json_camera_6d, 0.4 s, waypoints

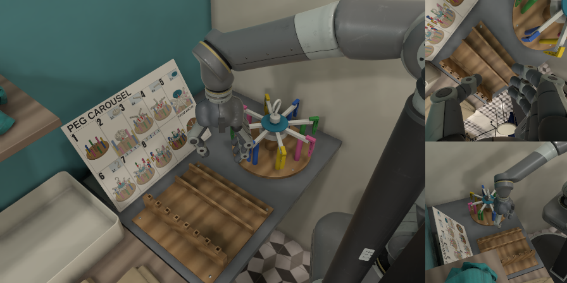R 21 20 880, 4 70 71, 100 -9 3, 60, tips 0 -42 176, 30 41 178, 0 41 179, -30 40 178. Base. Camera 847, -4 -70 -71
{"arm": {"position": [0.021, 0.020, 0.880], "rotation": [-0.079, -0.710, 0.700, 0.996, -0.086, 0.025], "gripper": 0.060, "thumb": [0.000, -0.042, 0.176], "index": [0.030, 0.041, 0.178], "middle": [0.000, 0.041, 0.179], "ring": [-0.030, 0.040, 0.178]}, "base": [0.000, 0.000, 0.000]}

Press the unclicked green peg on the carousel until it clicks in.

{"arm": {"position": [0.010, 0.038, 0.884], "rotation": [-0.080, -0.708, 0.702, 0.996, -0.082, 0.031], "gripper": 0.060, "thumb": [0.000, -0.042, 0.176], "index": [0.030, 0.041, 0.178], "middle": [0.000, 0.041, 0.179], "ring": [-0.030, 0.041, 0.178]}, "base": [0.000, 0.000, 0.000]}
